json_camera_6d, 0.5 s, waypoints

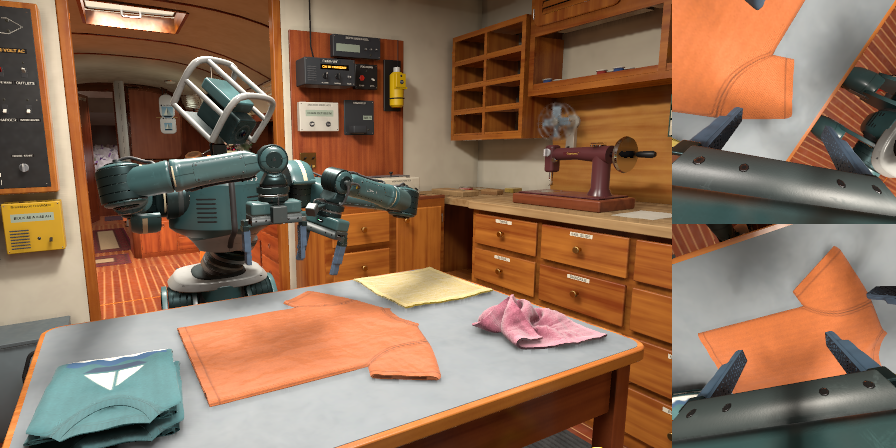R -132 70 1012, 2 99 16, 90 -9 42, 110. L -48 96 1155, -24 97 11, -72 -25 64, 110. Base. Camera 1165, -2 -99 -16
{"right": {"position": [-0.132, 0.070, 1.012], "rotation": [-0.425, -0.138, 0.895, 0.905, -0.086, 0.417], "gripper": 0.110}, "left": {"position": [-0.048, 0.096, 1.155], "rotation": [-0.648, -0.076, -0.758, -0.723, -0.249, 0.644], "gripper": 0.110}, "base": [0.000, 0.000, 0.000]}

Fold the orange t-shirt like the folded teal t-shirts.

{"right": {"position": [-0.132, 0.070, 1.012], "rotation": [-0.425, -0.138, 0.895, 0.905, -0.086, 0.417], "gripper": 0.110}, "left": {"position": [-0.064, 0.102, 1.153], "rotation": [-0.828, 0.000, -0.561, -0.551, -0.183, 0.814], "gripper": 0.110}, "base": [0.000, 0.000, 0.000]}
